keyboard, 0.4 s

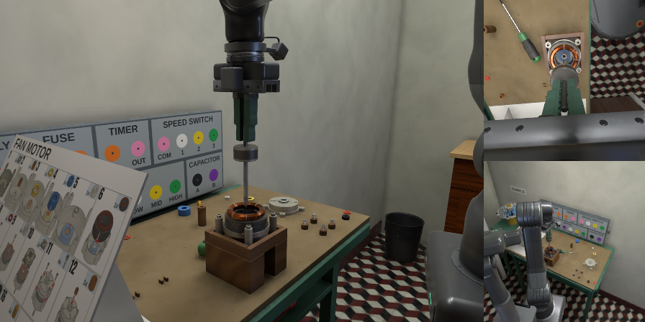R 6 98 589, 0 100 0, 75 0 -66, 8. Base. Camera 381, 0 24 97, 100 1 0

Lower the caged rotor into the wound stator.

> a1 f11 x8
